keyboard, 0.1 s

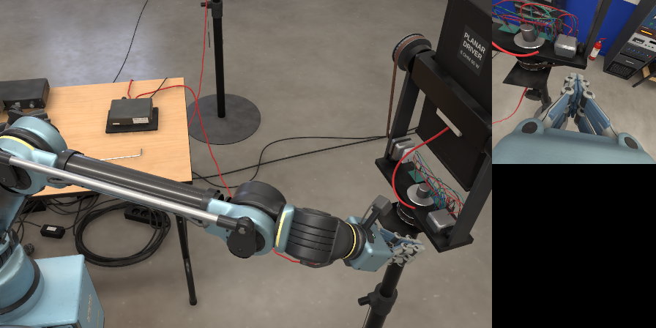R 310 805 569, 81 53 25, 29 1 -96, 0. Camera 1887, 0 71 71, 100 0 0

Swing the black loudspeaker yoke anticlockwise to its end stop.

> d1 s1
